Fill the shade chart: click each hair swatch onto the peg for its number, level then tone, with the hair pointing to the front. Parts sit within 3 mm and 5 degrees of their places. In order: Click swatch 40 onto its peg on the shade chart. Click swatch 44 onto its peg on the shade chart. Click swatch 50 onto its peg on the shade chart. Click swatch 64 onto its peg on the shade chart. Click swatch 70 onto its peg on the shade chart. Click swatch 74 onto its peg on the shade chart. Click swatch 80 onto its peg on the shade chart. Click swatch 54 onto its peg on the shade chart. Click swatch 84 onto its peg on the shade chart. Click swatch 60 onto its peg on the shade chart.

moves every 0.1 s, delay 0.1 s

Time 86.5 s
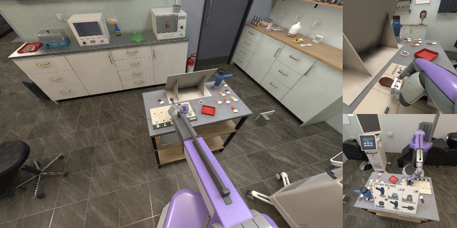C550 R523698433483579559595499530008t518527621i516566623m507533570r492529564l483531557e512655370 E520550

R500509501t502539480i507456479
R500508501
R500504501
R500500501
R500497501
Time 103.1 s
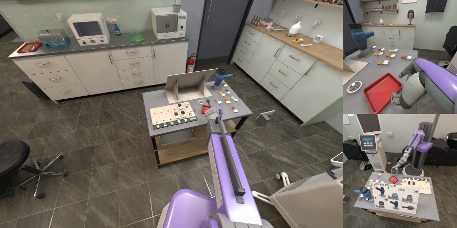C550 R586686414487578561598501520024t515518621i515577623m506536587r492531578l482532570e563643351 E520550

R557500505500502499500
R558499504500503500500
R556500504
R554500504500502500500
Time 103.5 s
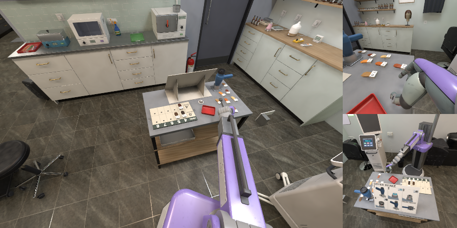C550 R609687417489579561599501517024t515518621i515577623m506536587r492531578l482532570e581644355 E520550

R549501504500502499500
R541502503
R531503502
R521503500
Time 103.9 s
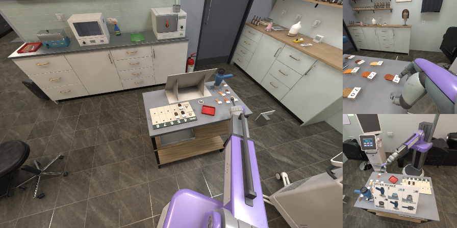C550 R628688418491579561599500515024t515518621i515577623m506536587r492531578l482532570e596645358 E520550

R511502500
hold
hold
R500499499500501500500
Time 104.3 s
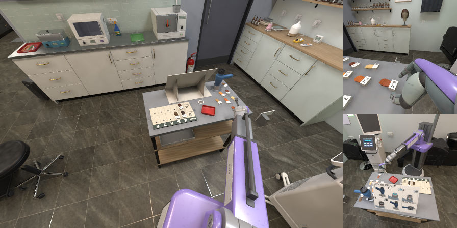C550 R634689419491579561599500515024t515518621i515577623m506536587r492531578l482532570e601646359 E520550

hold
hold
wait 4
R499499499
hold
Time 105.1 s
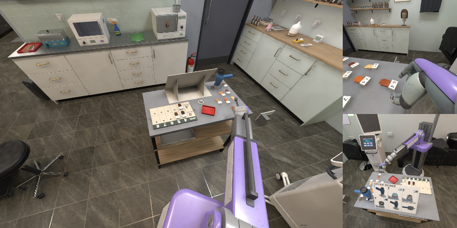C550 R634689419491579561599500514024t515518621i515577623m506536587r492531578l482532570e601646359 E520550

R500499499
hold
hold
R502502503
R505506509501502500500
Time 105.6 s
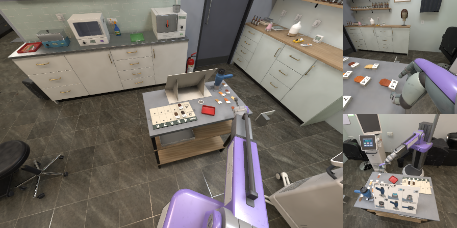C550 R633689419491579561599500514024t515518621i515577623m506536587r492531578l482532570e601646359 E520550

R508511514500503500500
R508515516500504500500
R506517512500503500500t500501500i500499500
R503517506500502500500t501509499i501491500m500500499r500500498l500500499
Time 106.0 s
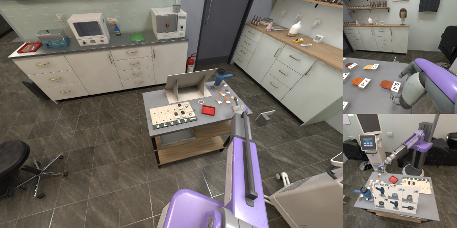C550 R636693424493579561599500510024t515518621i515577623m506536587r492531578l482532570e602650365 E520550

R501514501t500502500i500499500m500501500r500500499l500500501
R500510500t500506500i500495500m500500499l500500501
R500506499t499498501i499502500m500500501
hold
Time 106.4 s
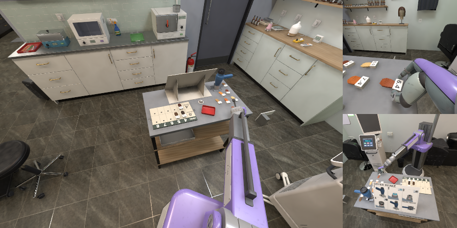C550 R637699426494579561600500509018t515522621i516573623m506537586r492531578l482532570e603655367 E520550

hold
Rt500499500
hold
Rt500503500i500497500
Rt500506500i500493500
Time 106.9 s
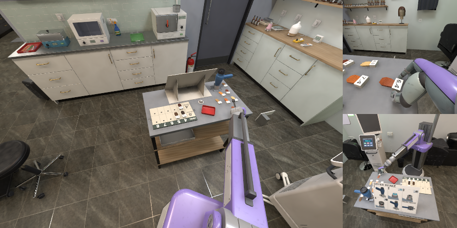C550 R637700426494579561600500509019t515521622i515573623m506536587r492531578l482532570e603656367 E520550

Rt500509500i500491499
Rt500510500
Rt501509497i502490498m500500499l501500500
Rt503524490i505473493m500498496r500499496l501500497
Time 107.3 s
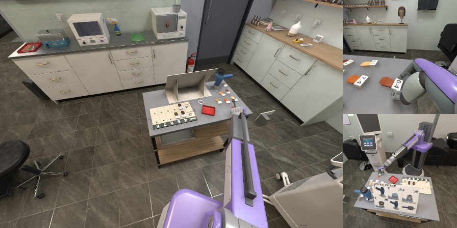C550 R637700426494579561600500509012t515526623i515569623m506536587r492531578l482532570e603656367 E520550

Rt505537480i508459483l502499496
Rt505539479i506457481m500498496r500499496
Rt506539480m500498496r500499496l502500496
Ri507457481m500498496r500499496l501499496
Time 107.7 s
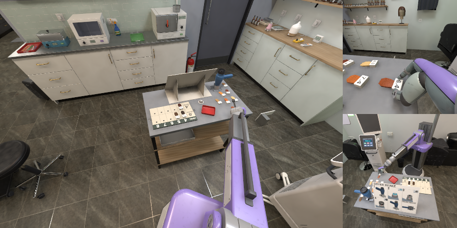C550 R637700426494579561600500509009t514528621i516568623m506534583r492530574l483531566e603656367 E520550

Rm500499496r500499496l501499496
Rm500499496r500499496l501499496
Ri508456480m501499496r500499496l501500497
Rm501499496r500499496l501500497
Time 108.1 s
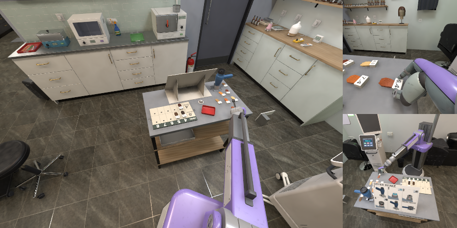C550 R637700426494579561600500509008t514528621i516568623m506533578r492529570l483530561e603656367 E520550

R500492499m500499496r500499496
R499481499
R489471499m500500497r500500497l500501499
R473466499501499500500
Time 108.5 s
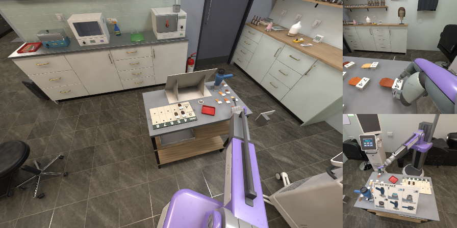C550 R636696426495579561600500509007t515528621i515568623m507532574r492528566l484530558e603653367 E520550

R457470499m500500497r500500497l500501499
R447479499500498500500
R443488499500498500500
R441494499500498500500
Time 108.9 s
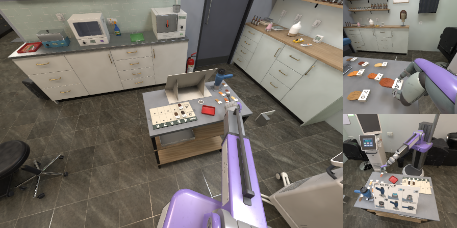C550 R619686426494579561599500510007t515528621i515568623m507532571r492528564l483531557e590644366 E520550

R441497499501498500500
R441499499500497501500
R441499499500497501500
R442499499500497501500
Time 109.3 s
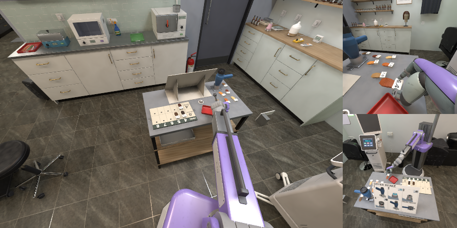C550 R596685426492579561599500513007t515528621i515568623m507532571r492528564l483531556e571643364 E520550

R442499499
R442500499500498500500
R441499499500497500500
R442499499
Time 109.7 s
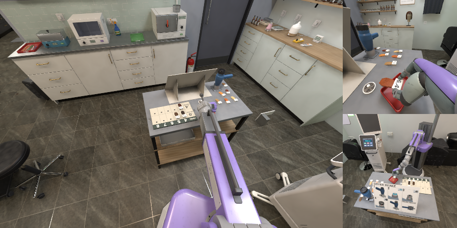C550 R572685426491578561599500516007t515528621i515568623m507532571r492528564l483531556e552643363 E520550

R442499499500497501500
R441499499500497501500
R441499499500497501500
R442499499
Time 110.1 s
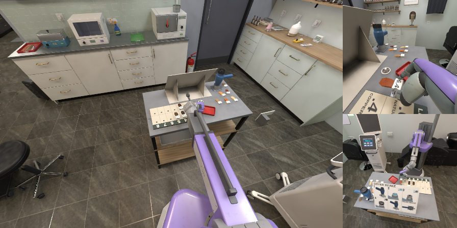C550 R548685426488578561598500519007t515528621i515568623m507532571r492528564l483531556e534643363 E520550

R442499499500497500500
R442499499
R442500499501497501500
R442501499
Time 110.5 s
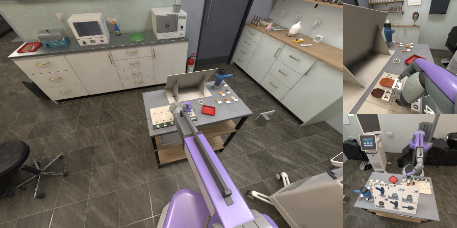C550 R525685426487578561598500522007t515528621i515568623m507532571r492528564l483531556e515643363 E520550

R442503499500498501500
R445506499500498500500
R454511499500497500500
R465517499
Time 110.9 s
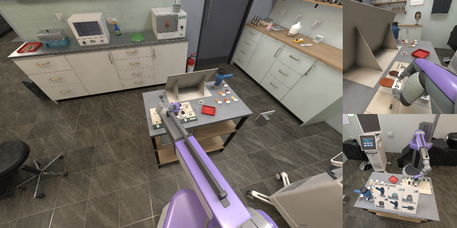C550 R503687426485578561597500524007t515528621i515568623m507532571r492528564l483531556e496645363 E520550

R479519499
R491517500
R499511499
hold
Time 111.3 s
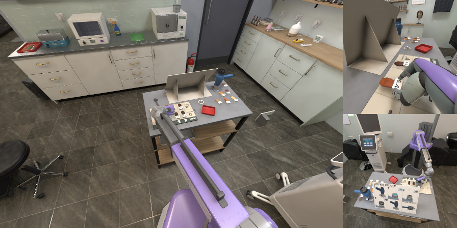C550 R495694426484578561597500525007t515528621i515568623m507532571r492528564l483531556e488651363 E520550

hold
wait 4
R500500500500499500500
R500501500500498499500
R501503500
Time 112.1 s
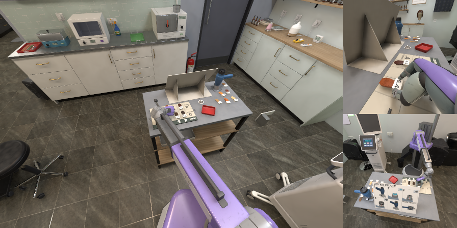C550 R495695426484578561597500526007t515528621i515568623m507532571r492528564l483531556e488652363 E520550

R501503499501499500500
R501503499
R501503499
hold
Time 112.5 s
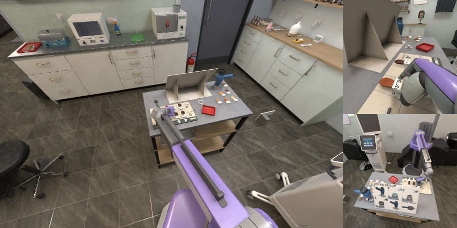C550 R495696426483578561596499527007t515528621i515568623m507532571r492528564l483531556e488654363 E520550

hold
hold
R500502499
R500505499
R500506499
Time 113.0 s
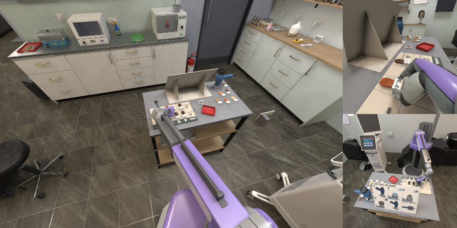C550 R495697426483577561596500527007t515528621i515568623m507532571r492528564l483531556e488655363 E520550

R501508500
R500508500499500500500t504537481m500501499r499501499
R500509500
hold
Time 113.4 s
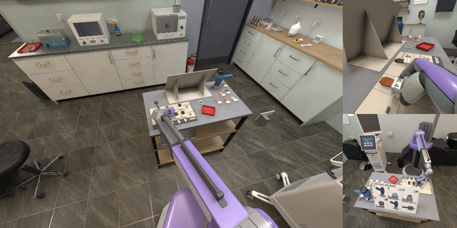C550 R495698426483577561596499528007t517528621i515568623m507532570r492528564l483531556e488656363 E520550

R500507501
R500503501
R500499501
R500496501
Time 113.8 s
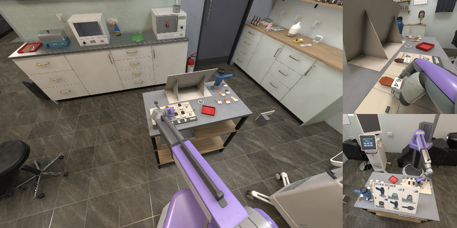C550 R495698426483577561596499528007t518529621i515568623m507533570r492529564l483531556e488656363 E520550

R500494500t503538480
hold
hold
hold
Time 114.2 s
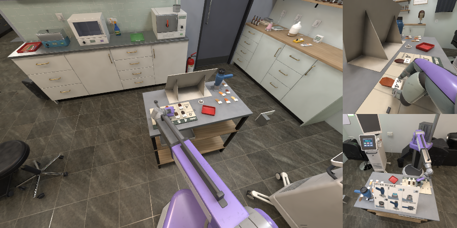C550 R495697426483578560596499527007t515528621i515569623m507533570r492529564l483531556e488654363 E520550

R501498499
Rt507538480i509456481
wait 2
Rt504525490i505472492r500500499
Rt501504499i501495499r500500499
Rt500499500i499500500r499500500
Ri498501500r499500500
Rr500501500
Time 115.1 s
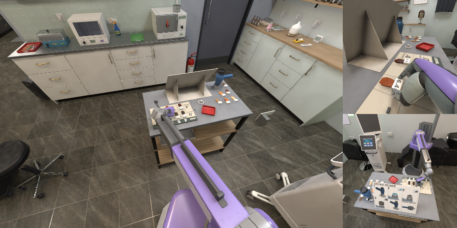C550 R495697426483578560596500527011t515526622i515571623m507533570r492529564l483531556e488654363 E520550

Rt500500499i501500500r500500499
Rt500497500i500503500
Rt500494500i500504500m500502505r500500503l500500502
Rt500496500m500501510r500501506l500500509
Ri500501500m500500510r500501506l500500506
Rt500501501i500498500m499502509l500501509
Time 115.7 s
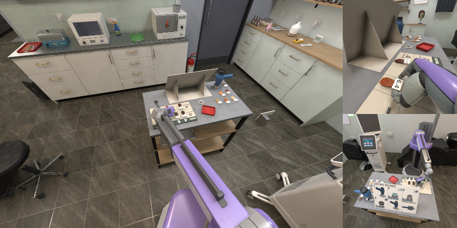C550 R495697426483578560596500528018t515521621i515575623m507534575r492529568l483531559e488654363 E520550

Rm499503505r500501503l500501505
Rm499503504r499501503l500501504
Rm500501503r499501503l500501502
Rr499501503l500501502
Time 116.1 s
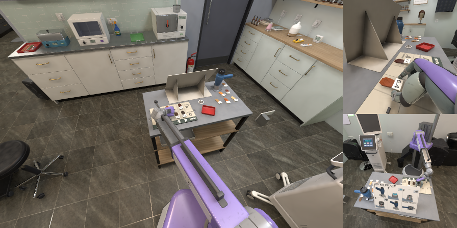C550 R495697426483578560596500528018t515522622i515573623m506536584r492531574l482532567e488654363 E520550

Rl500501502
Rm500500502r500500502
Rm500500501l501500502
R502489499r500500501
R504477500
R519471503500499500500l500500501
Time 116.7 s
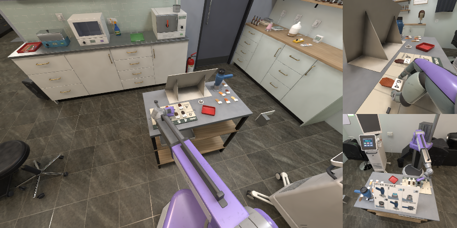C550 R495696426483578560596500528018t515522622i515573623m506536587r491531578l482532570e489653363 E520550

R538474506t500502500i500498500
R552482507500498500500t500499500i500501500
R558488508500498500500t500495500i500505500
R560495509500498500500
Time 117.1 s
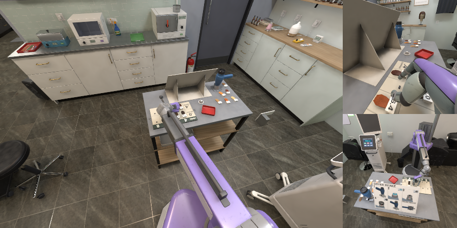C550 R507687428482578560596500529016t515523623i515572623m506536587r491532578l481532570e500645364 E520550

R561498509500498500500
R560499508500498500500
R560499508500498500500
R559500508500498500500
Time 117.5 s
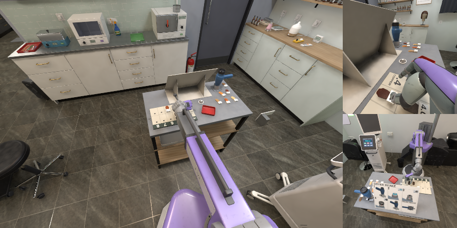C550 R531686431480578559595500532024t515518623i515577623m506536587r491532578l481532570e521644366 E520550

R560500508500498500500
R560500508501498500500
R560499508501498499500
R560499508500498499500
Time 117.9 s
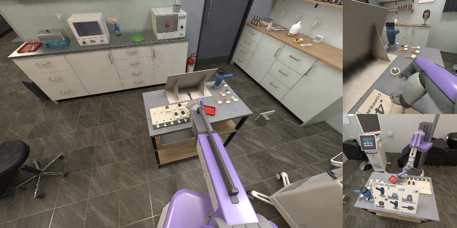C550 R554686435478578558594501535024t515518622i515577623m506536587r491532578l481532570e542644369 E520550

R560499508
R560500509500498500500
R560500509
R559500508500498500500
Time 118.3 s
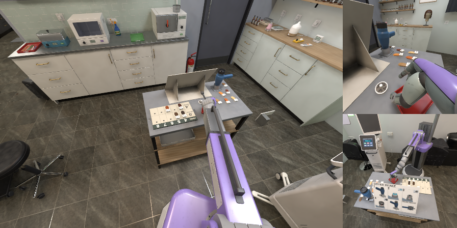C550 R577687439476579557592500538024t515518622i515577623m506536587r491532578l481532570e562644372 E520550

R557500507
R550501506500499500500
R543502505500499500500
R531502504
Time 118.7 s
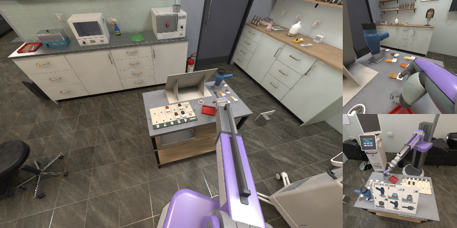C550 R599687442475579556591501540024t515518622i515577623m506536587r491532578l481532570e582645376 E520550

R521503502
R510502500
hold
hold
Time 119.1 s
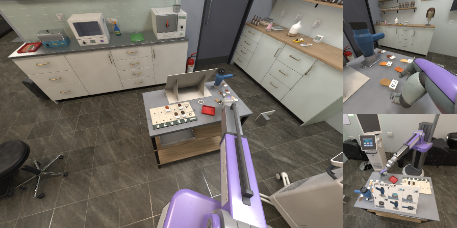C550 R609689443474579556591501541024t515518622i515577623m506536587r491532578l481532570e590646377 E520550

R500499499
hold
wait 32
R502503506501501500500
R503508513501503500500
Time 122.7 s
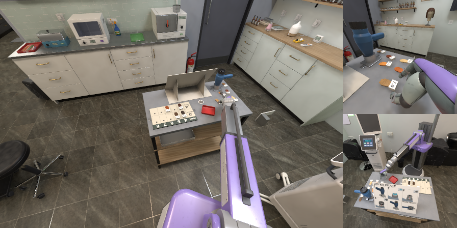C550 R609689444475579556591500541024t515518622i515577623m506536587r491532578l481532570e590647378 E520550

R503514517500504500500
R503516516500504500500t500504500i500496500
R503516511t500503500i500497500
R502515505
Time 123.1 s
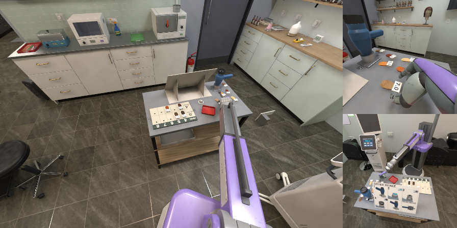C550 R610695450477579557593500537022t515519623i515575623m506536587r491532578l481532570e590651384 E520550

R501512500500501500500
R500508499
R500503499
hold
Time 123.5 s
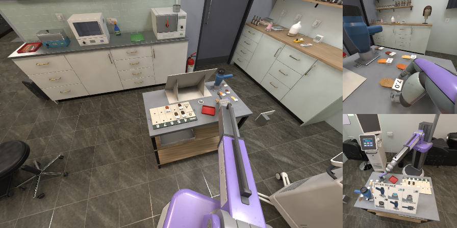C550 R610700451478579558593500536020t515521622i515574623m506536587r491532578l481532570e590656386 E520550

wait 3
Rt500502499i500492499
Rt500505499i501489499
Rt500508499i501492499
Rt500504500i500501500
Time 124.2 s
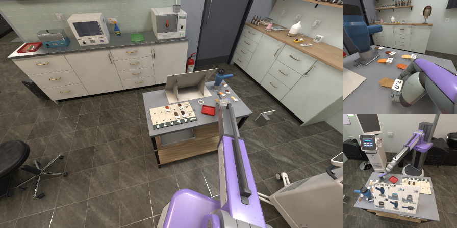C550 R610700451478579557593500536015t515522622i515568623m506536587r491532578l481532570e590656386 E520550

Rt501515496i501487497m500499498r500499498l501500499
Rt503528489i505469490m500498496r500499496l502499497
Rt505538481i508458481m500498496l502499496
Rm500498496r500499496l502499496
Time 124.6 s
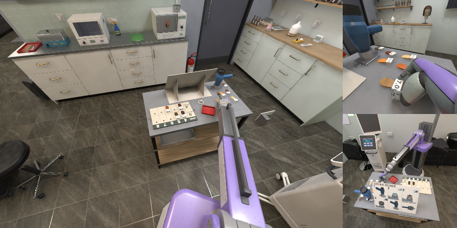C550 R610700451478579557593500536011t515526622i515567623m506535585r491531577l482532569e590656386 E520550

Rt505538481i508458481m500498496r500499496l502500496
Rm500499496r500499496l501500496
Rm500499496r500499496l501499496
Rm500499496r500499496l501499496
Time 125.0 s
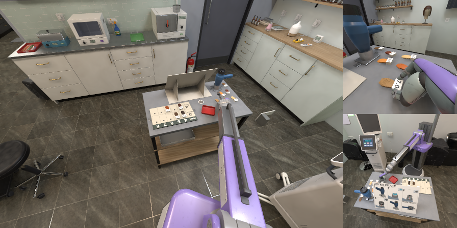C550 R610700451478579557593500536008t516527621i515567623m506533580r491530573l483531563e590656386 E520550

R500493498i508456480m500499496r500499496
R499482498t504536482m500499496r500499496
R490471495m500499496r500499496l500501499
R475466489
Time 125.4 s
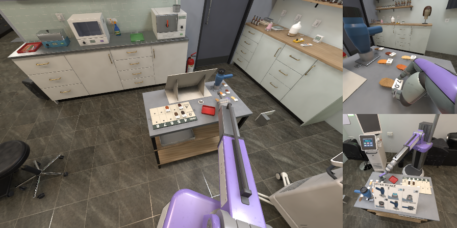C550 R610697451478579557593500536008t516528621i515568623m507532575r492528569l484530559e590654386 E520550

R460470482m500500497r500500496l500501499
R451478479501501500500
R446488477
R445494477t505536482m500500498r500501497
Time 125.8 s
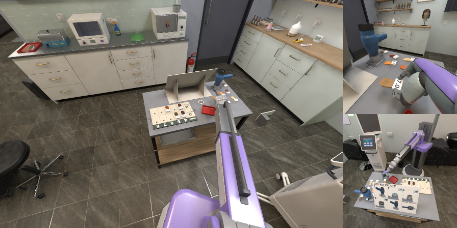C550 R596686445478579558594500535008t515528621i515568623m507532572r492528566l483531557e577644379 E520550

R445497476
R445499476500501500500
R445499476
R444499476
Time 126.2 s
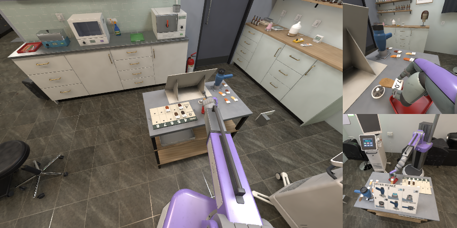C550 R575685436479578559594500534008t515528621i515568623m507532570r492529565l483531557e558643370 E520550

R445500476500500501500
R445500476
R445500477500501501500
R444499477
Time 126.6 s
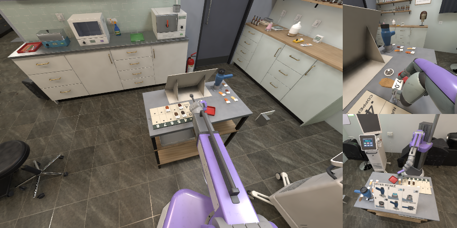C550 R553685427480578559594500533008t515528621i515568623m507532570r492529565l483531557e540643361 E520550

R444499476
R444499476
R444499476500501501500
R445499477
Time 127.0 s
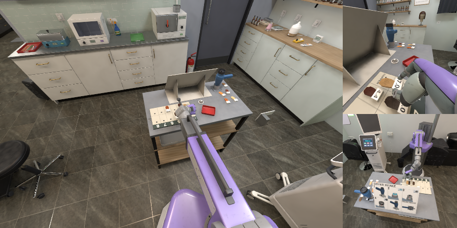C550 R530685418480578559595500532008t515528621i515568623m507532570r492529565l483531557e521643353 E520550

R445500477
R445501477
R445503477500500500500
R446506477
